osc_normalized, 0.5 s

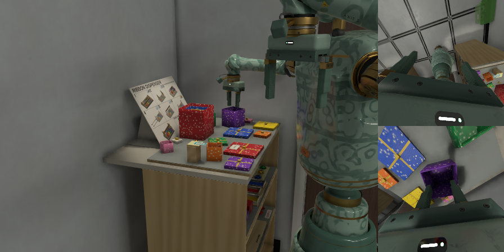R 243 -632 129, 0 0 -100, 54 -84 0, 45. L 379 379 368, 1 0 -100, 50 -86 0, 110. Base. Camera 664 1003 502, -11 -95 -28, -99 12 -3

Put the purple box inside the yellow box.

[0.001, -0.009, -0.178, 0.000, 0.000, 0.000, -0.18, 0.000, 0.000, 0.000, 0.000, 0.000, 0.000, -1.00, 0.000, 0.000, 0.000]
